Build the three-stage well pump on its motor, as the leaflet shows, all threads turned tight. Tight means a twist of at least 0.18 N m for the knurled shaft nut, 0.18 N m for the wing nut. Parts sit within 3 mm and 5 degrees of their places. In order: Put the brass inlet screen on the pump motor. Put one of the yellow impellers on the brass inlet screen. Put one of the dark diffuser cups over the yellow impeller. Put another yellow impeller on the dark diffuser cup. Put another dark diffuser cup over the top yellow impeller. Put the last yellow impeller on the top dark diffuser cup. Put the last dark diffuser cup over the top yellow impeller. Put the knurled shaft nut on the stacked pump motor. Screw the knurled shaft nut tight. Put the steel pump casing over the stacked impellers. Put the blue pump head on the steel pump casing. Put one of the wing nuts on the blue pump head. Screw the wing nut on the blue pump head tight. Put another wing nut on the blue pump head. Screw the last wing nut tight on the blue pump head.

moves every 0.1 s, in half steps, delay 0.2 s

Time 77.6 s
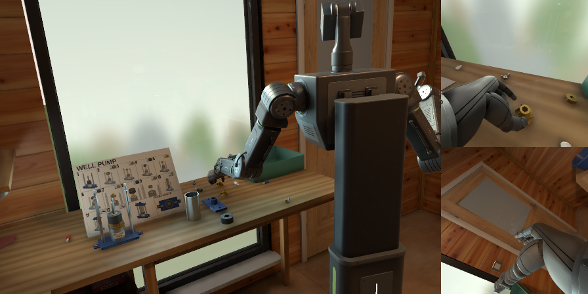C515 R687546639422488561560516579081t513490603i518589604m503590605r489590602l476588586e687602544 L486652665524577560593500462024t513486604i513435605m505464562r492466555l483467550e520600561

L503506503
hold
hold
hold
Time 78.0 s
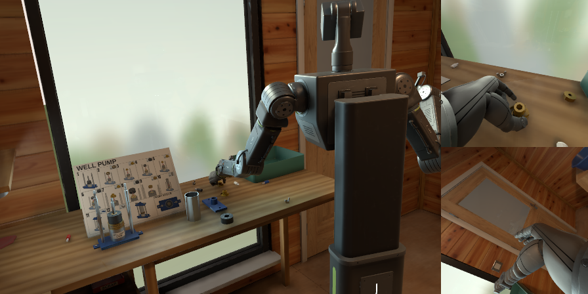C515 R687546639422488561560516579081t513490603i518589604m503590605r489590602l476588586e687602544 L487655667524577560593500462024t513486604i513435605m505464562r492466555l483467550e521599564

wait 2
Lt500494500i500506500
Lt500489500i500511500
Lt500488500i500512500
Lt500498500i500503499
Lt500494499i501508498m500500499r500500499l500500499
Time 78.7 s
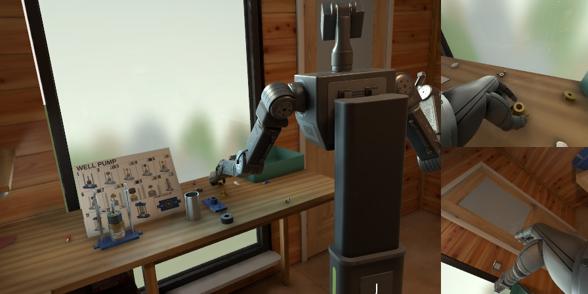C515 R687546639422488561560516579081t513490603i518589604m503590605r489590602l476588586e687602544 L487655667524577560593500462014t513479604i513442606m505464562r492466555l483467550e521599564

Lt500498500i500503500m500500501r500500501l500501500
hold
Lt500499500i500500499m500500501r500500501
Lt501495498i501505498m500500498r500499498l500499499
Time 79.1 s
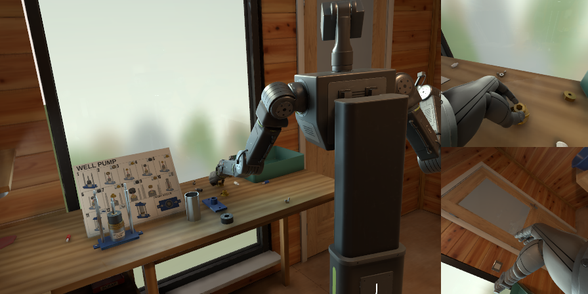C515 R687546639422488561560516579081t513490603i518589604m503590605r489590602l476588586e687602544 L487655667524577560593500462008t513476604i513447605m505464562r492467555l482467550e521599564

Lt501490497i502509497r500500497l500500498
L500496498m500500497l501500498
L500490498t500490497i501510497m500500497r500500498l501500498
L500478498r500500498l501500498
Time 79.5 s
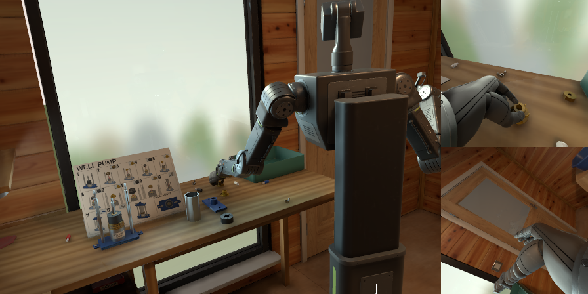C515 R687546639422488561560516579081t513490603i518589604m503590605r489590602l476588586e687602544 L487655667524577560593500462006t513475604i513448605m505464561r492466554l482467549e521599564

L499462496t501490497i501510497m500500497r500500498l500500498
L493438489r500500498l500500498
L487412478500498500500e478512458
L479394462500494500500m500500497r500500498l500500498e471514445
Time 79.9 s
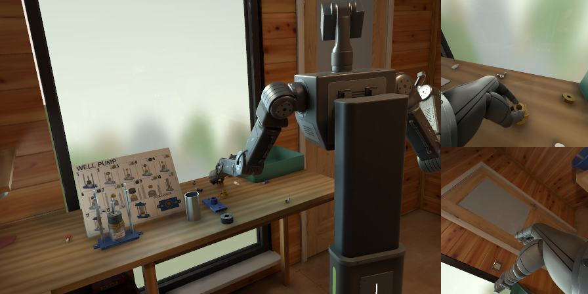C515 R687546639422488561560516579081t513490603i518589604m503590605r489590602l476588586e687602544 L487651667524577559593500462006t512474604i513448605m506463558r492467551l483467546e520600561

L471386445500490500500
L461390429500488500500
L452396417500486500500m500499498r499499498l500499499
L445406406502484500500
